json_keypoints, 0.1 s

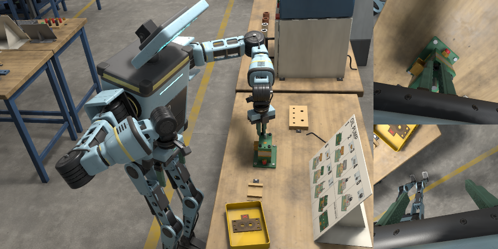R 340 -360 320, -1 0 -100, 0 -100 0, 110. L 422 196 111, 0 0 -100, 68 73 0, 12. Base. Camera 956 -1090 1196, -48 65 -59, 85 52 -11
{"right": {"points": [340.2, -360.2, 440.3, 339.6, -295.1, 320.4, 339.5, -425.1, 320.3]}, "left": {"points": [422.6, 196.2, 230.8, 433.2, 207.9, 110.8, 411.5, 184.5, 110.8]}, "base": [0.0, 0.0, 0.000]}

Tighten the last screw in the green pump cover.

{"right": {"points": [340.5, -359.9, 440.6, 339.9, -294.8, 320.6, 339.8, -424.8, 320.5]}, "left": {"points": [423.9, 197.0, 230.8, 430.7, 204.7, 110.8, 417.4, 189.5, 110.8]}, "base": [0.0, -0.1, 0.000]}
